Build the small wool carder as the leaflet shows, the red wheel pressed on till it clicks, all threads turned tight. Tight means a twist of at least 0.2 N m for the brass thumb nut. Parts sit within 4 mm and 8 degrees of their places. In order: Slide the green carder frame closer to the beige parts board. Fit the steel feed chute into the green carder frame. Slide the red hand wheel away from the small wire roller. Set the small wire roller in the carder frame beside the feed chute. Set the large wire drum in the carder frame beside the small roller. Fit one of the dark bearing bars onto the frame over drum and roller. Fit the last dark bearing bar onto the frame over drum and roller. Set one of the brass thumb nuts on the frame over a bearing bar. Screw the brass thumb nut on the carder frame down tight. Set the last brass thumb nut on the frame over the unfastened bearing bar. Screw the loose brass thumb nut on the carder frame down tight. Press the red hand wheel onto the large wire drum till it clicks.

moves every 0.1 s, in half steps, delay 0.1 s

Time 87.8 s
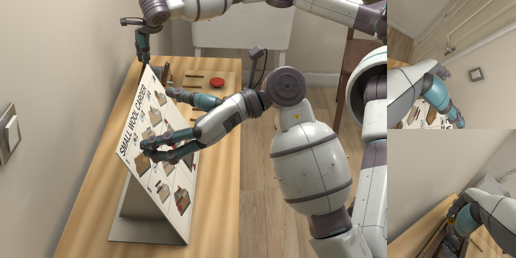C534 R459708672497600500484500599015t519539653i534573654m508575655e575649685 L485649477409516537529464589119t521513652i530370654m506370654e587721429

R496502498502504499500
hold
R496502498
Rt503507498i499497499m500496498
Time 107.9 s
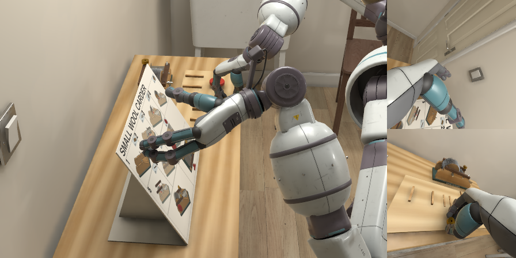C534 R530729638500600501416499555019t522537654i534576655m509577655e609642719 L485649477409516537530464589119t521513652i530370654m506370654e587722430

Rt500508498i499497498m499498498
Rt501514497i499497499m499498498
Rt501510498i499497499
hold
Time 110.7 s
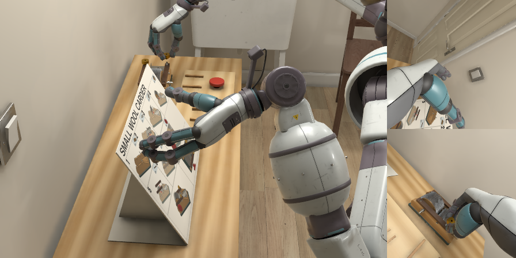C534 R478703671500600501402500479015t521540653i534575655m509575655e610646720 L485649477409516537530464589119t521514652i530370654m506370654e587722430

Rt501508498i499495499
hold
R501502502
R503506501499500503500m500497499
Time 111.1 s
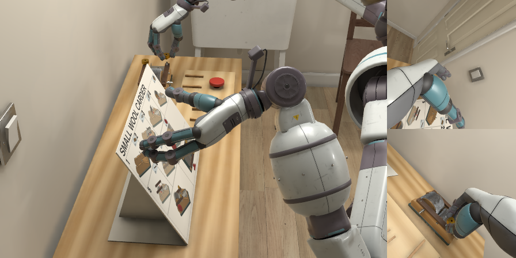C534 R478703671499600501402499479015t521539653i534575655m509575654e610646720 L485649477409516537530464589119t521514652i530370654m506370654e587722430

R504510499
R504516499
R502518499
R500520500
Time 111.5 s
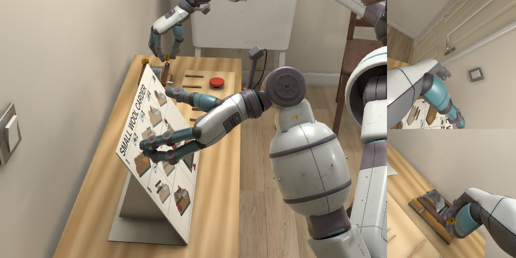C534 R479705671498600501402498479015t521539653i534575655m509575655e611647721 L485649477409516537530464589119t521514652i530370654m506370654e587722430

R500516500
R500514500500504500500t501509498i499494498m500496499e503498501
R500506500498526501500t501508498e501490497
R501504497498552501500t501509498
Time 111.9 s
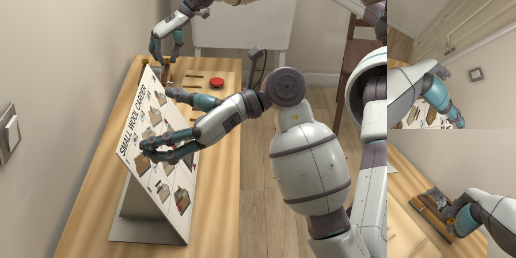C534 R479708671498600500402498480015t521539653i534575655m509576655e611648721 L485649477409516537530464589119t521513652i530370654m506370654e587722430

R501504497500564500500t502510497i499494498m500494498
R499504496500572500500t503511497i499493498
R499504496500580500500m500494497
R499502496500586500500t503511497e449470452
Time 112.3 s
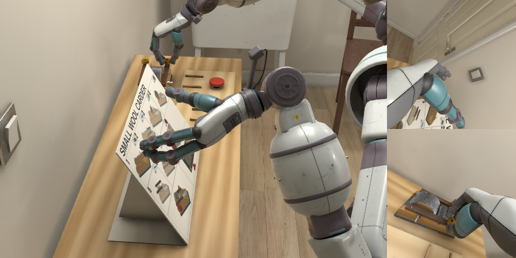C534 R479708671497600500403498524015t520540653i534574655m509576655e608643718 L485649477409516537530464589119t521513652i530370654m506370654e587722430

R497502495499598498500
R497502495499608498500e418482420
R494502494502612499500e412488408
R494502494502604499500e417498409
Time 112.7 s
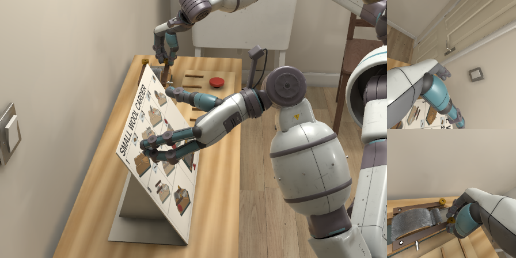C534 R478709671497600498442500581015t520540653i534574655m509576654e596639707 L485649477409516537529464589119t521514652i530370654m506370654e587722430

R496502493502566499500
R497502495502526496500
Rt505511498m499493498
hold
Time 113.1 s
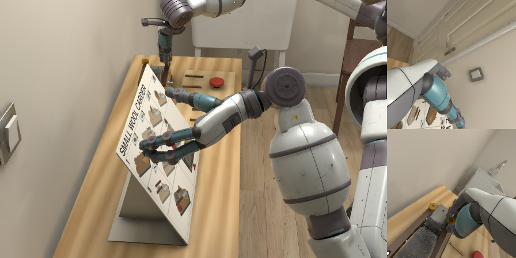C534 R478709671497600500488500599014t519540653i534574655m509577654e585639695 L485649477409516537530464589119t521514652i530370654m506370654e587722430

Rt504508498i499495498m500494498
Rt501503499i499498499m500498499
Rt499499500i500499500m501500500
Ri500501500m500501500
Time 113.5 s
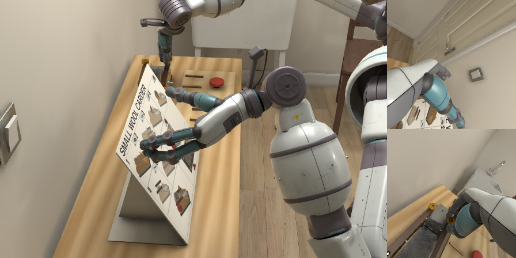C534 R478709671498600501489499599016t520540653i534575655m509577655e584639694 L485649477409516537530464589119t521514652i530370654m506370654e587722430

Rt500499500m500501500
Rt500499500i500501500m500501500
Rt500497500i500503500m500503500
Rt501494500i499508500m500506500
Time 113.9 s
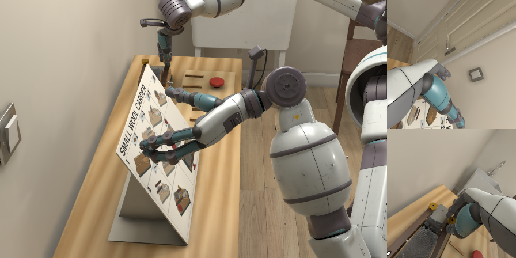C534 R478709671498600501489499599019t519539653i535576655m509579655e584639694 L485649477409516537530464589119t521514652i530370654m506370654e587722430

Rt502495500i499508499m500506499
Ri499505500m500505499
Ri500501500m500501500
Rm500498500
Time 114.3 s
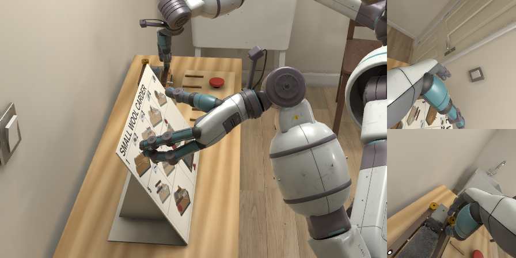C534 R477709670498600501488499599031t521533653i533584655m509586654e584639694 L485649477409516537530464589119t521513652i530370654m506370654e587722430

R498500504t501497500i500501500m500499500
R487500521t501495500i500503500m500502500
R477498537499500498500
R477500542t500498500
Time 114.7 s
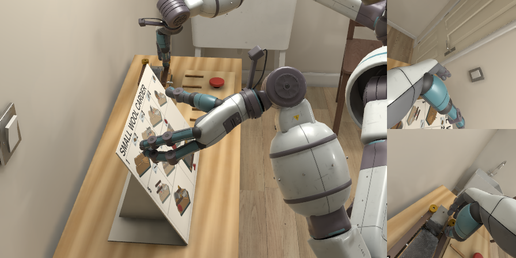C534 R476709673498600500488499599035t522530653i534586655m509586654e584639694 L485649477409516537530464589119t521514652i530370654m506370654e587722430

R485500539i500501500
R500500536
R514500536t498506500
R528500524t495506499e526492528
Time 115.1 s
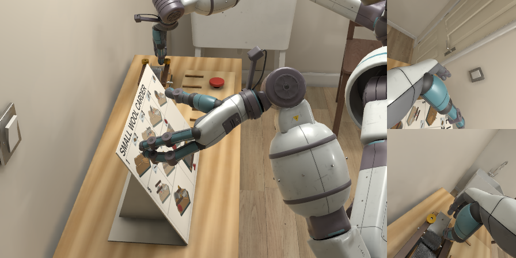C534 R473709680499600500489500599041t526526654i534587655m509587654e584641694 L484650477409516537530464589119t521513652i530370654m506370654e587722430

R537500512t492507499e529488529
R538502496e526488524
R534502479t485498500
R518502466t489493500
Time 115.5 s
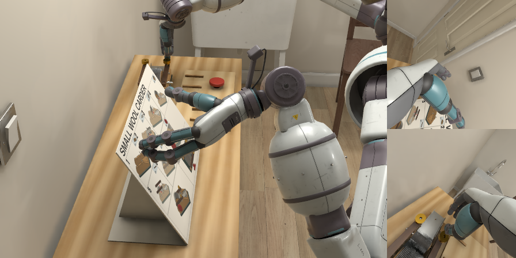C534 R480708683498600500490500599029t523537652i534587655m509587654e588639700 L485649478409516537530464589119t521514652i530370654m506370654e587722430

R500502461t493492501
R485502467t498493501
R476500478t502494501
R468500492t505496501
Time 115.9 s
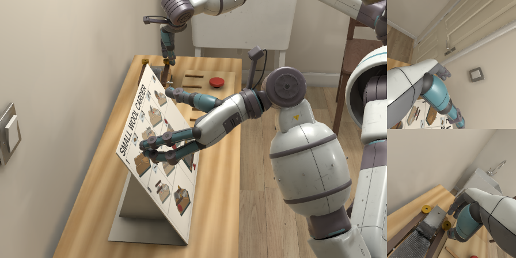C534 R479709675499600500488500599038t513528653i534587655m509587654e587639698 L485649477409516537530464589119t521513652i530370654m506370654e587722430

R467500508t507499501e483500478
R473500521t509502500
R484500530t508506500
R500502536t506509499
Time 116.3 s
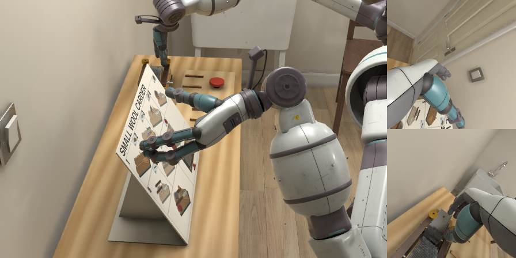C534 R473708677499600500488500599046t520521654i534587655m509587654e583640693 L485649477409516537529464589119t521513652i530370654m506370654e587722430

R516500538t503510499
R528500527t499510499
R535500513t494508499
R538500496
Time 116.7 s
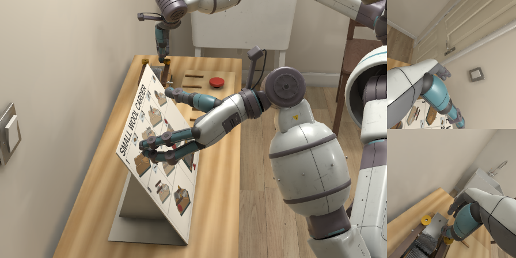C534 R476709683499600500489500599034t532532653i534587655m509587654e586640697 L484650477409516537530464589119t521514652i530370654m506370654e587722430

R532502479t489498500
R517502467t491494501e502494499
R502502463t493491501e490490485
R485502464t497488502
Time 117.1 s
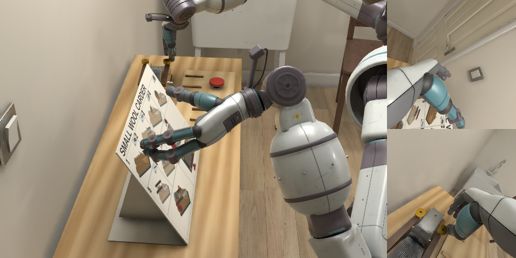C534 R481708679498600500489500599028t518539651i534587655m509587654e589639700 L485649478409516537530464589119t521514652i530370654m506370654e587722430

R473502475t501488502
R466502489t506490502
R466502506t508496501
R474502522t508500500
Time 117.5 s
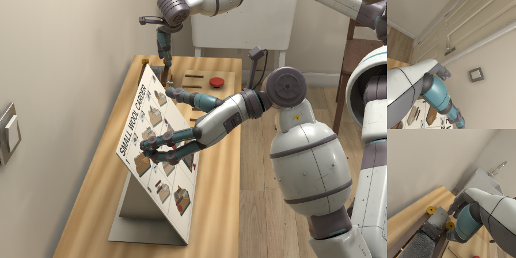C534 R476708675499600500488500599044t515523653i534587655m509587654e585640695 L485649477409516537529464589119t521514652i530370654m506370654e587722430

R485500532t507504500
R502498535t504506499
R515498533t502508499
R528500524t498510499e525488527
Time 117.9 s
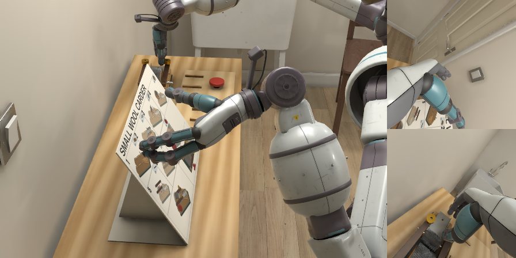C534 R474709681499600500489500599044t527523654i534587655m509587654e584641695 L485649477409516537530464589119t521513652i530370654m506370654e587722430

R534500511t494508499
R537500497t491508499
R537500483t485502500
R522502468t486495501
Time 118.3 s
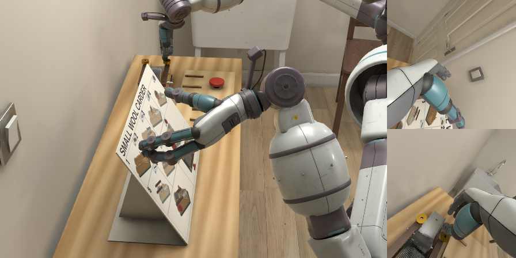C534 R479708682498600500490500599028t530539651i534587655m509587654e588639699 L484649478409516537530464589119t521513652i530370654m506370654e587722430

R505504461t488490502
R484504462t493488502
R472502473t498488502
R466502489t504490502
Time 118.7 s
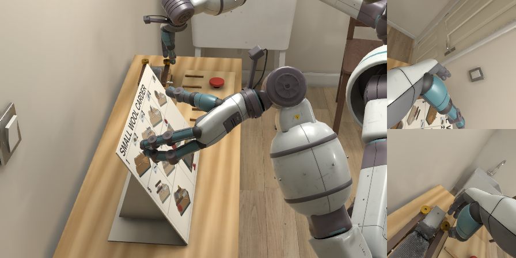C534 R480709676499600500489500599036t511531652i534587655m509587654e587639698 L485649477409516537530464589119t521513652i530370654m506370654e587722430

R467500505t507495501e482498476
R473500521t509500501
R485498532t508504500
R500500536t507508500
